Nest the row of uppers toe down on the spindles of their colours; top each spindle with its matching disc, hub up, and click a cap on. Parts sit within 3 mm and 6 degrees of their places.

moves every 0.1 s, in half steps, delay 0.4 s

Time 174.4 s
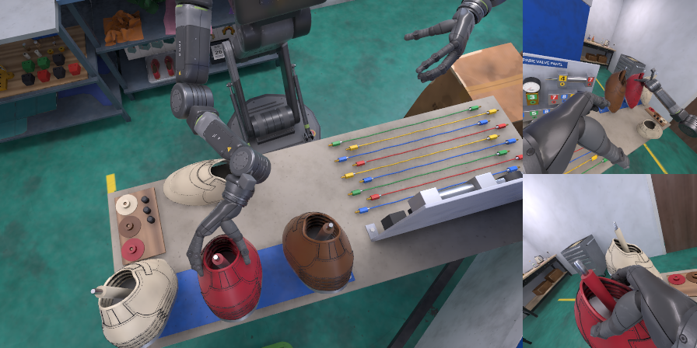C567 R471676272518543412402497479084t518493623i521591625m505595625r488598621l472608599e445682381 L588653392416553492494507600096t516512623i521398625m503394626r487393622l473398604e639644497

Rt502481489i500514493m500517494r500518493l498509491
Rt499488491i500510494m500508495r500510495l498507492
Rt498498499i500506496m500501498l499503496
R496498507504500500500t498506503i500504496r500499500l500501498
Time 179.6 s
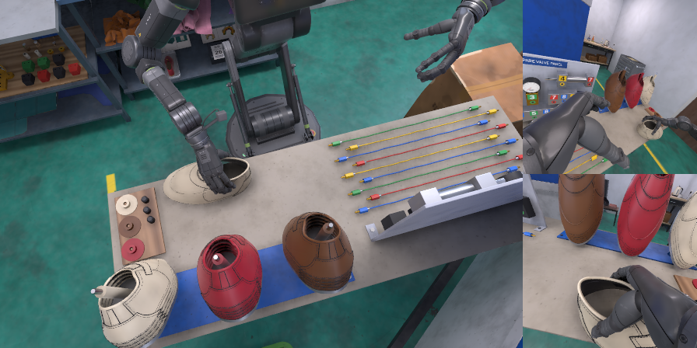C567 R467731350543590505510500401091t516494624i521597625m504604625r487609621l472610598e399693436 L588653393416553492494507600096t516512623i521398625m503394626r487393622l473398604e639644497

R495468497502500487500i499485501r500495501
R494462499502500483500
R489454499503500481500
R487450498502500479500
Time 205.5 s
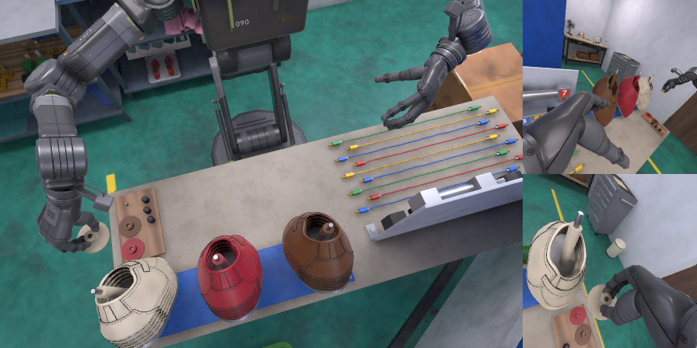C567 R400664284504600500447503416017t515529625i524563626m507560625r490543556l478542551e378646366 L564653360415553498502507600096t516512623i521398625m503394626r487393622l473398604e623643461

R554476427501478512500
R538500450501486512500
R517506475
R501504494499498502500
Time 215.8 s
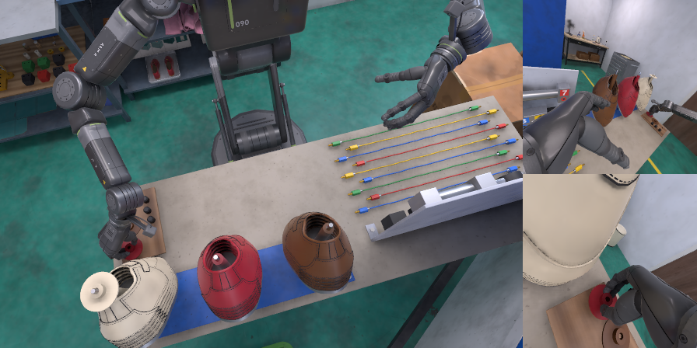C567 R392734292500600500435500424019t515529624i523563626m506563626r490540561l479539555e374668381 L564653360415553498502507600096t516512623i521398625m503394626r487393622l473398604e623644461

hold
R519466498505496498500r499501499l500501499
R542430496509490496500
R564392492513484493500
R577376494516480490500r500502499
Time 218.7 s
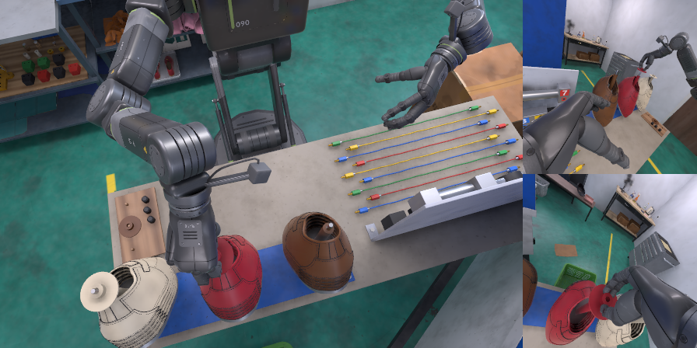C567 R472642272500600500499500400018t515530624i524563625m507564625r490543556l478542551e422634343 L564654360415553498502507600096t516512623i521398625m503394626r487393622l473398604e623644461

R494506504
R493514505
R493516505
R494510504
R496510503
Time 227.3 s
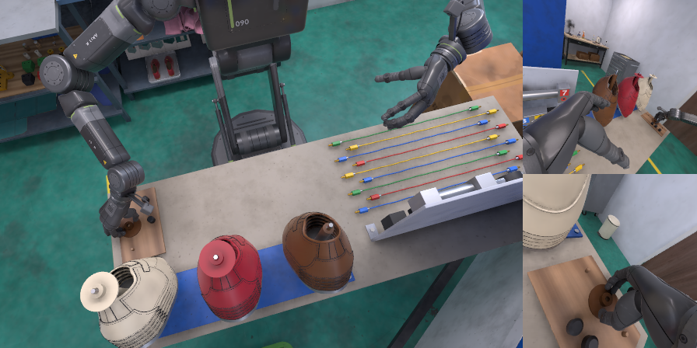C567 R387741310500600500429500430037t515521624i524573625m506572625r490540566l478539559e366666392 L564653360415553498502507600096t516512623i521398625m503394626r487393622l473398604e623643461

Rt500503500i500496500m500495500
Rt500503500i500496500m500499500
Rt500503500i500496500m500501500
R502500501t500504500i500496500
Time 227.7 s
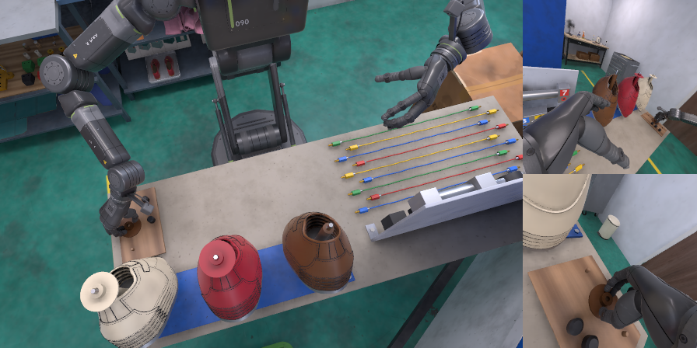C567 R387741310500600500429500430027t515525624i524567625m506565625r490540566l478539559e366666392 L564653360415553498502507600096t516512623i521398625m503394626r487393622l473398604e623643461

Ri500501500
Rt500502500i500499500m500498500
Rt500505499i499496499m500496499r500501498l501500499
Rt500508498i499493498m500494498r500500497l501500497
Rt500506498i499495498m500496498
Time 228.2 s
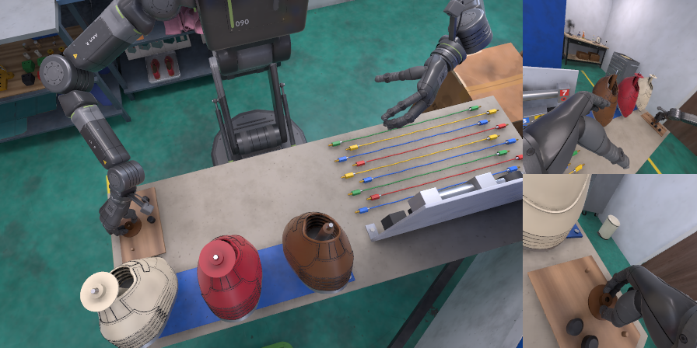C567 R387741310500600499429500430021t515528624i524563626m506564625r490540566l478539559e366666392 L564653360415553498502507600096t516512623i521398625m503394626r487393622l473398604e623643461

R500498500t500507498i499494498m500495498r500500497l501500497
R500488500i499495499r500500497l501501497
R500474500m500496499r500500497
R500456500r500500497l500500498
R500448500t501508498r500500497l500500498
R501462498
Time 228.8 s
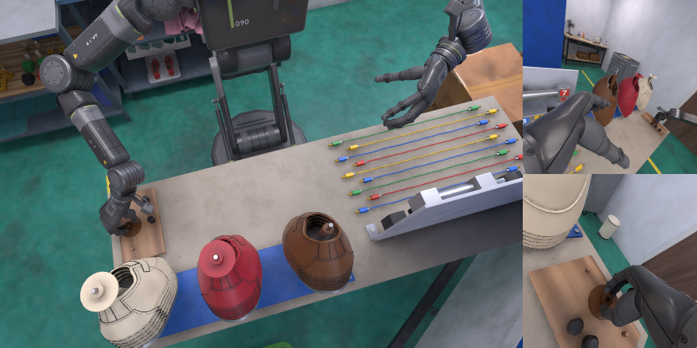C567 R387741311500600500429500430019t515529624i523562625m507562625r490540562l479539556e366665392 L564653360415553498502507600096t516512623i521398625m503394626r487393622l473398604e623643461

R501482498
Rr499501499l500501499
hold
hold
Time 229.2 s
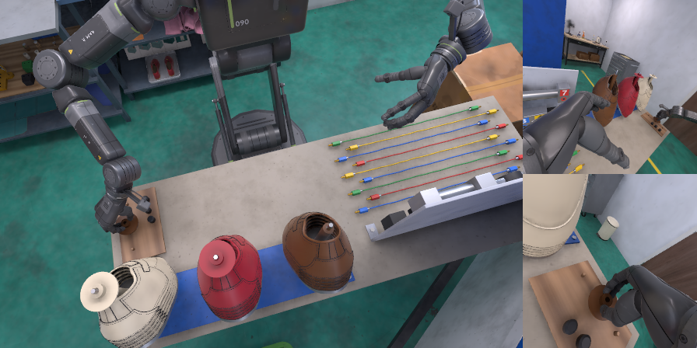C567 R387733311500600499429500430019t515529624i523562625m507562625r491540559l479540553e364661393 L564653360415553498502507600096t516512623i521398625m503394626r487393622l473398604e623643461

R529476492503494499500r500501499l500501499
R562452484504486496500
R594428477506478492500
R609416474507474490500r500502499e526506457
R618406474507470490500
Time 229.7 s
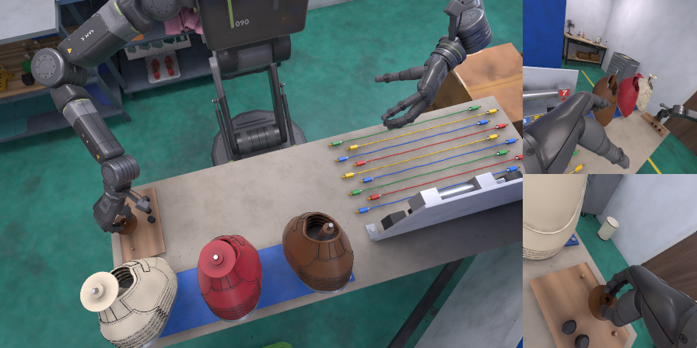C567 R387732310500600500429500430019t515529624i523562625m507563625r490541558l479541552e364661392 L564653360415553498502507600096t516512623i521398625m503394626r487393622l473398604e623643461

R620404475505468489500
R621402477503466490500
R621402477501466489500
R619400481501466489500
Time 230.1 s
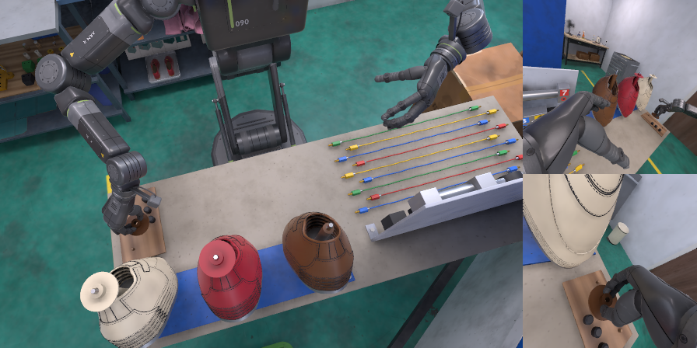C567 R403720307505600504439506421019t515529624i523562625m507563625r490542557l478541551e367662387 L564653360415553498502507600096t516512623i521398625m503394626r487393622l473398604e623643461

R621398482499466488500
R620400484496466489500
R622400485496464491500e574478432
R622400485495466493500e579468432
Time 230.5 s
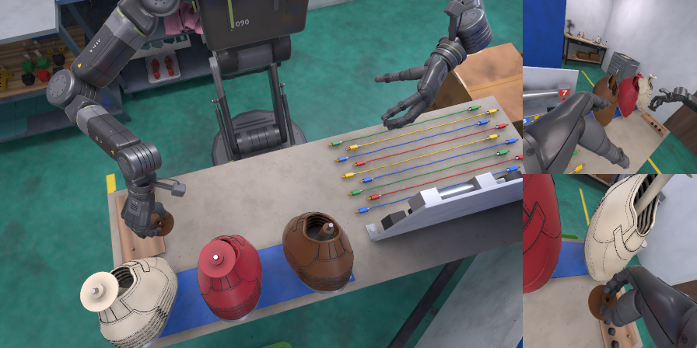C567 R427701302510599507458511410019t515529624i523562625m507563625r490543556l478541551e376665376 L564653360415553498502507600096t516512623i521398625m503394626r487393622l473398604e623644461

R622398485495466493500
R623400483495468493500
R623404481494470495500
R624408479494472499500
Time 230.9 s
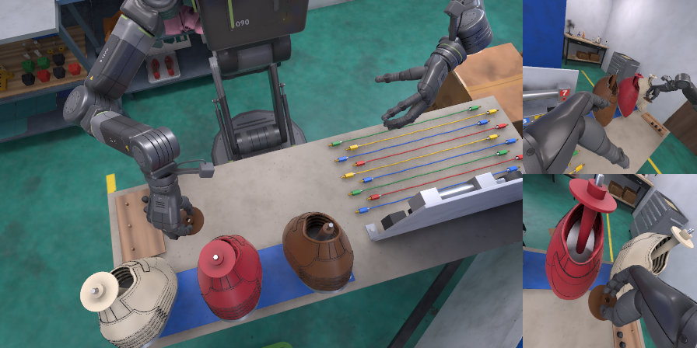C567 R454679298515599509485511402019t515529624i523562625m507563625r490543556l478541551e394661359 L564653360415553498502507600096t516512623i521398625m503394626r487393622l473398604e623644461

R628412476493472501500
R631418476492474503500t502509498i500495498
R635426476491476504500t502510498i499494498m499495498
R636442478488480510500t502511497
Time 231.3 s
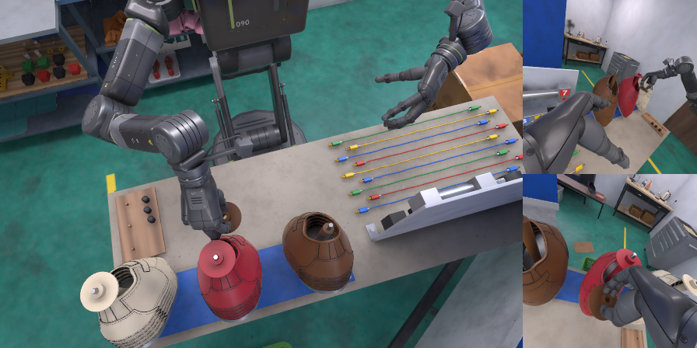C567 R479660294516598509506508401019t515529624i523562625m507563625r490543556l478541551e414652347 L564654360415553498502507600096t516512623i521398625m503394626r487393622l473398604e623644461

R634458482488482514500
R609478487488484516500
R580494491488488514500
R541502494
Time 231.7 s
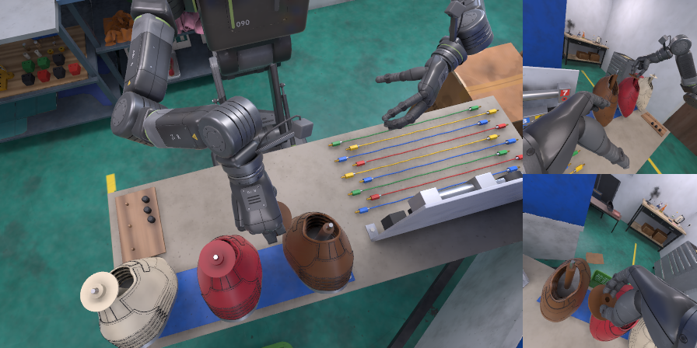C567 R505645289511599507524504403018t516529624i524562625m506562625r490543556l478541551e439637343 L564654360415553498502507600096t516512623i521398625m503394626r487393622l473398604e623644461

R513502497
Rt500509498m500496499
Rt500507499i500495499m500497500
hold
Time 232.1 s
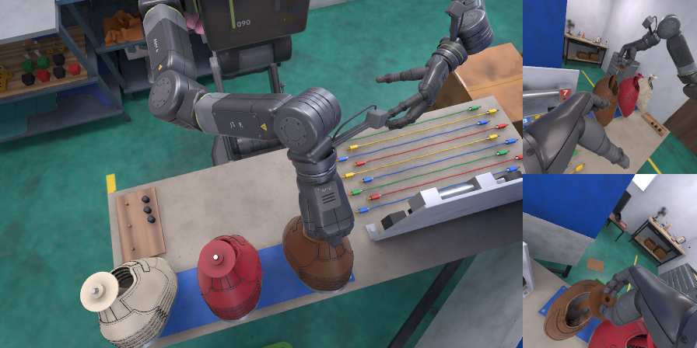C567 R526642286500600501533501406018t516529624i523562625m506562625r490543556l478541551e457628346 L564654360415553498502507600096t516512623i521398625m503394626r487393622l473398604e623644461

Rm500497499
Ri499496499
R496498503
R494498504
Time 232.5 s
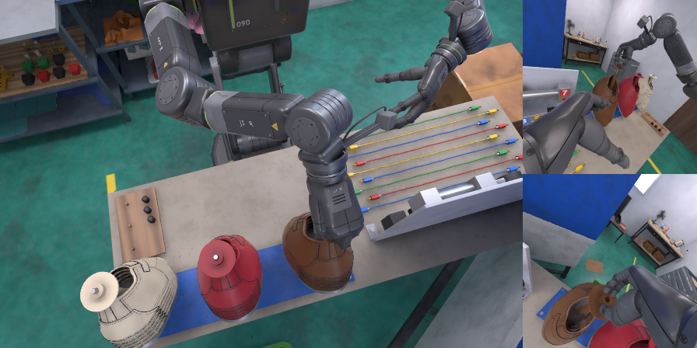C567 R526642286500600500533500406018t516528624i524562625m506562626r490543556l478541551e457629346 L564654360415553498502507600096t516512623i521398625m503394626r487393622l473398604e623644460

hold
hold
hold
R496502503
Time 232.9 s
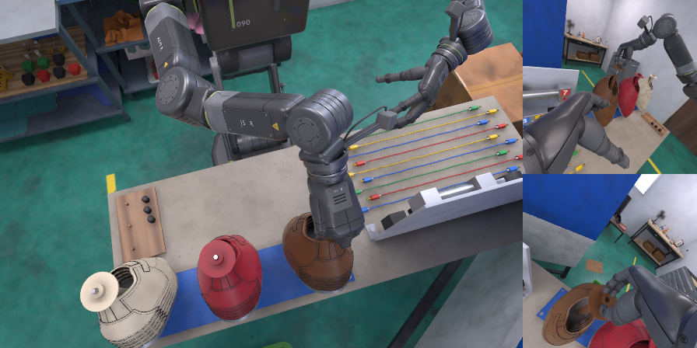C567 R527642286500600500533500406018t516528624i524562625m506562626r490543556l478541551e457629346 L564654360415553498502507600096t516512623i521398625m503394626r487393622l473398604e623644461

R496508504
R494510504
R495508502
R497508501
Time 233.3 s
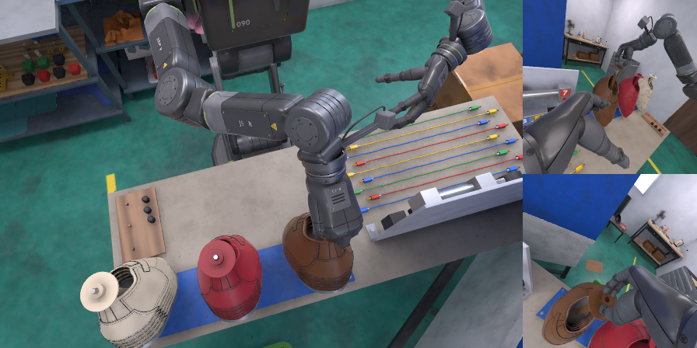C567 R526642286500600500533500406018t516528624i524562626m506562626r490543556l478541551e457629346 L564654360415553498502507600096t516512623i521398625m503394626r487393622l473398604e623644461

R499510502
R498512504
R496510503
Re494498499
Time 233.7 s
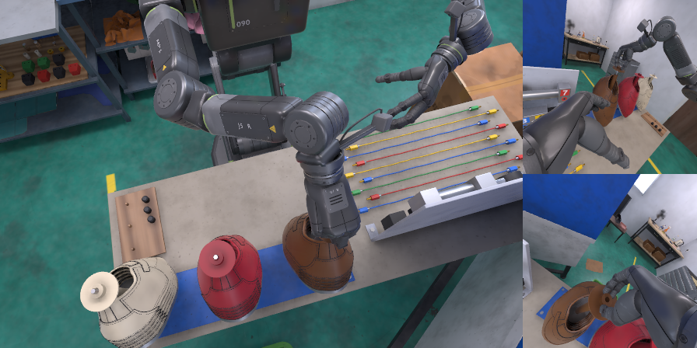C567 R526644286500600500533500406018t516528624i524562626m506562626r490543556l478541551e456631345 L564654360415553498502507600096t516512623i521398625m503394626r487393622l473398604e623644461

hold
hold
hold
hold
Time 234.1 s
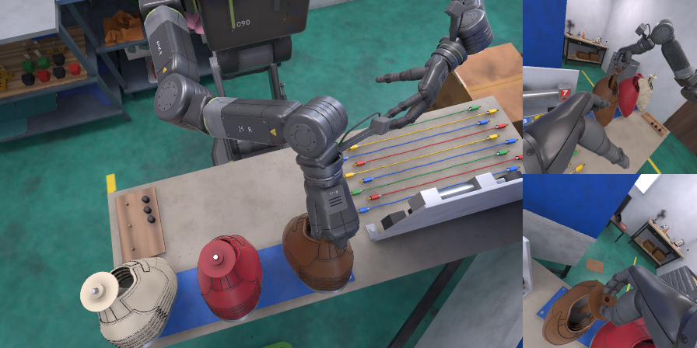C567 R526647287500600500533500406018t516528624i524562626m506562626r490543556l478541551e455632345 L564654360415553498502507600096t516512623i521398625m503394626r487393622l473398604e623644461

hold
hold
hold
R495498502
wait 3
R496508503
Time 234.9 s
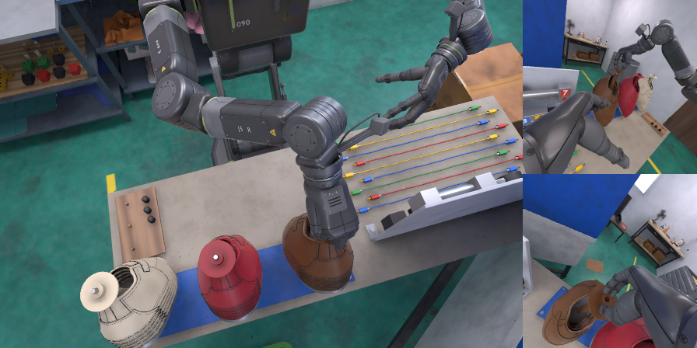C567 R526647287500600500533500406018t516528624i524562626m506562626r490543556l478541551e454632345 L564654360415553498502507600096t516512623i521398625m503394626r487393622l473398604e623644461

R496520503
R497522501
R497516501t500506499i499496499m500498499
R497508501t500502500i500499500m500499500
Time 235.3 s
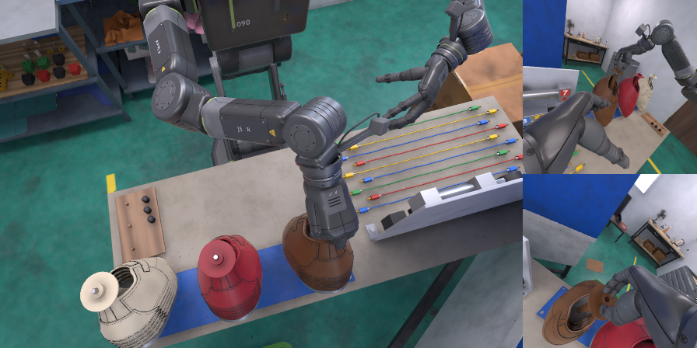C567 R526647287500600500533500406018t516529624i524562626m506562626r490543556l478541551e454632345 L564654360415553498502507600096t516512623i521398625m503394626r487393622l473398604e623644461

R496502503t500499500i500501500m500501500
Rt500499500i500501500m500501500
Rt500498500i500502500m500502500
Rt500498500i500502500m500503500
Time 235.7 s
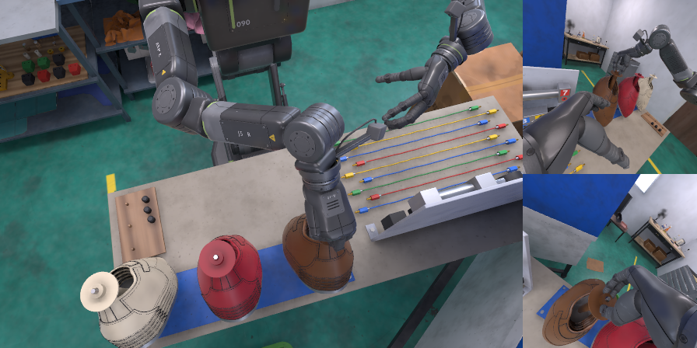C567 R526651286500600500533500406019t516528625i524563626m506562626r490543556l478541551e454635345 L564654360415553498502507600096t516512623i521398625m503394626r487393622l473398604e623644461

Rt500496500i500506500m500506500r500499501l500499501
Rt500497500r500498504l501498503
Rt500499500i500503500l500498505
Rr500498504l500499503
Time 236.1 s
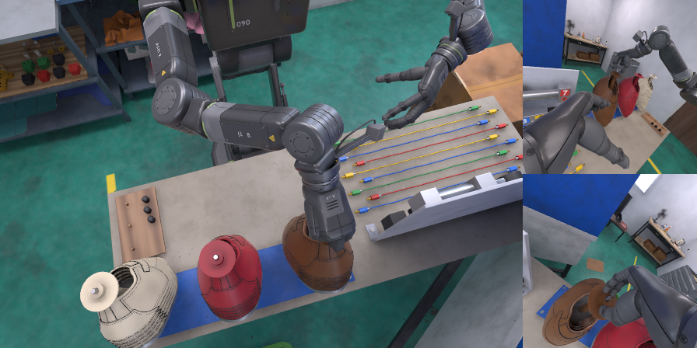C567 R526651287500600500533500406023t516526625i524565626m506565626r490543556l478541551e453635345 L564654360415553498502507600096t516512623i521398625m503394626r487393622l473398604e623644461

Rr500499505l500500502
Rl501500502
Rr500501503
Rr500500502l500500502
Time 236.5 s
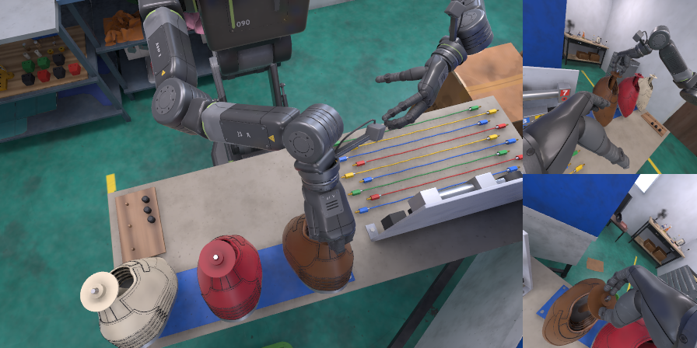C567 R526651287500600500533500406030t515524625i524570626m506570626r490541560l478539555e453635345 L564654360415553498502507600096t516512623i521398625m503394626r487393622l473398604e623644460

Rr500500502l500500502
hold
R497486501t499498500i500502500m500502500l500500502
R497468501
R490452511
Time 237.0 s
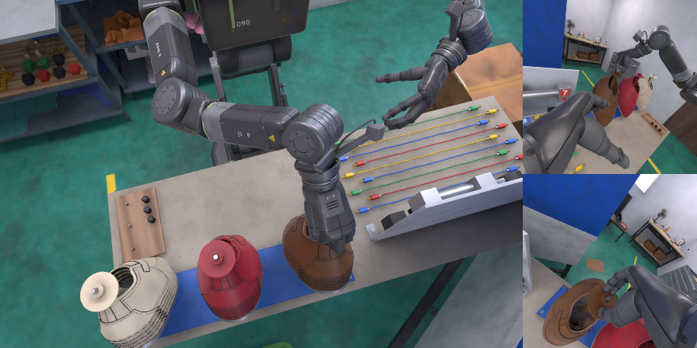C567 R526651287500600500533500406030t516524625i524569626m506570626r490540566l478539558e454635345 L564654360415553498502507600096t516512623i521398625m503394626r487393622l473398604e623644461

R480448530501500498500
R452466543508504493500
R415502545516508486500e405526484
R382542535523514480500e372554488
R364574526527518478500e359578501
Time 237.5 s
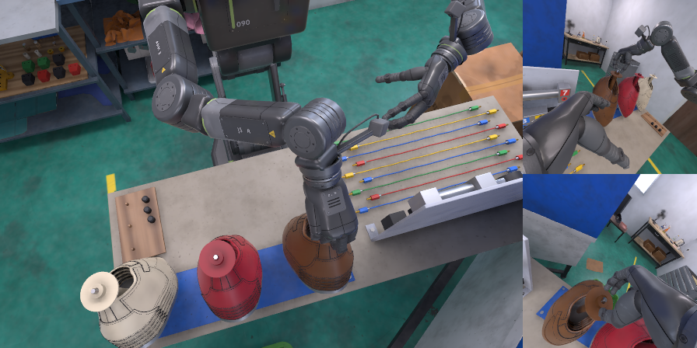C567 R525645288500600500533500406034t515523625i524571626m506572626r490540566l478539560e453631345 L564654360415553498502507600096t516512623i521398625m503394626r487393622l473398604e623644461

R362592521524522478500
R363602519521524481500
R368604519516526486500
R370602518513528491500
